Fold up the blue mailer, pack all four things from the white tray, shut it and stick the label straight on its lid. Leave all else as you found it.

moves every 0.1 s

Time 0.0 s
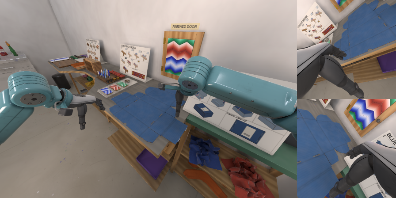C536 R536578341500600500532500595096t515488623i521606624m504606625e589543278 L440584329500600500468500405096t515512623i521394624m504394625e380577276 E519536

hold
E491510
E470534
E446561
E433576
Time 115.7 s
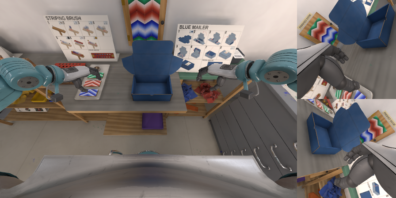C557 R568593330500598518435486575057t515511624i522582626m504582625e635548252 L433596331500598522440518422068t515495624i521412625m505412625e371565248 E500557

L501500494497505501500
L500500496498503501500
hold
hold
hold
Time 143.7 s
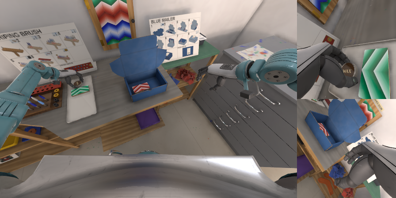C557 R568592330500598518435486575057t515511624i522582626m504582625e635548252 L379635366500600500462500407045t516484624i521425625m504422625e391573280 E500557

hold
hold
L500499500t500485498i499508499
L500493500t500486498m500506499
L501483500
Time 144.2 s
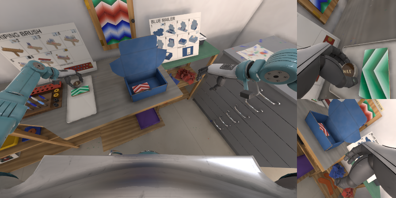C557 R568592330500598518435486575057t515511624i522582626m504582625e635548252 L378633366500600500463500407045t516484624i521426625m504423626e390573279 E500557

L508466499
L515451498t501487498i500507498
L523449494500498500500t501488498e480485482
L529457489500496500500i500507499
L539474480500492499500
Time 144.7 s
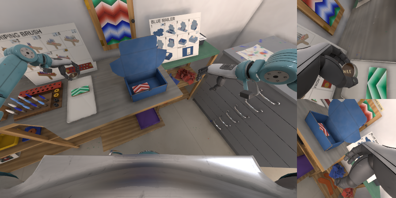C557 R568593330500598518435486575057t515511624i522582626m504582625e635548252 L386613364499600500465500407045t516485624i521426625m504423626e381567271 E500557

L548489472500489499500t500485498i499508499m501506498
L554497467500487499500
L555498466500487499500
L556499466500486499500t500486498
L556500467500486499500
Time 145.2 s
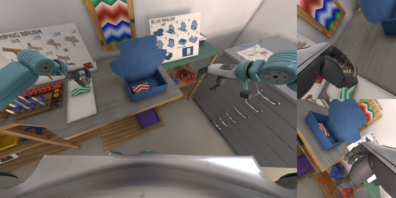C557 R568593330500598518435486575057t515511624i522582626m504582625e635548252 L415608347499600500488500401045t516484624i521426625m504423625e376568260 E500557

L556500467500486499500
L555499469499486499500
L555499479499487499500
L556499492499488499500
L557499508500489500500
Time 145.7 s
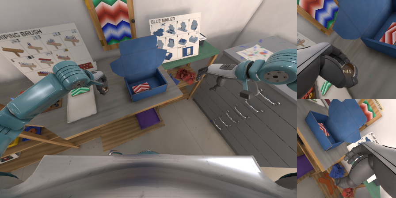C557 R568593330501598518435486575057t515511624i522582626m504582625e635548252 L445608334500600500513500401045t516484624i521426625m504423625e390581271 E500557

L558499519500490500500e559515545
L559499525500491500500e561506543
L558500527500491500500
L558500528500491500500
L558500527500491500500e561487528
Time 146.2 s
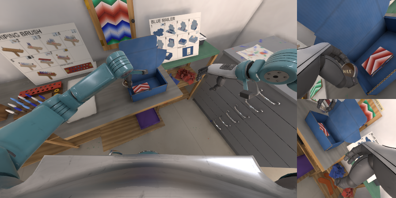C557 R568593330501598518436486575057t515511624i522582626m504582625e635548252 L476608347500600500531500405045t516484624i521426625m504423625e423585292 E500557

L553502526500493500500e553480523
L547505526501495500500e548482515
L541508525e544486508
L538511524e539484507
L536512523e536476508
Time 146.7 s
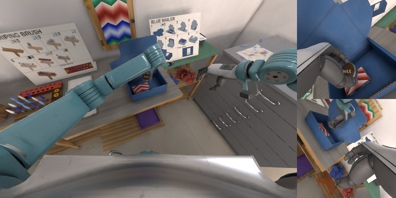C557 R568593330501598518436486575057t515511624i522582626m504582625e635548252 L499610359499600500539500408045t516484624i521426625m504423625e449575300 E500557

L533511522e534472506
L520506514e522481503
L506503505
hold
hold
